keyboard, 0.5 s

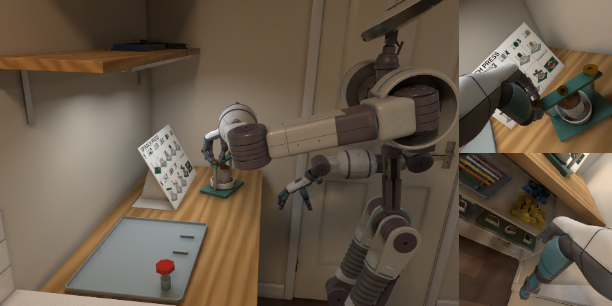R 359 802 1594, 10 99 5, -97 8 23, 119, tips 21 -14 152, 30 130 154, 6 130 155. L -46 518 1478, -1 100 -1, 87 1 -50, 18, tips 23 -38 153, 30 -79 154, 6 -75 153. Base. Camera 1555, 1 31 95, 100 -3 0

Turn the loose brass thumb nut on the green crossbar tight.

L> e23 x17 thumb -1 1 0 index 0 1 0
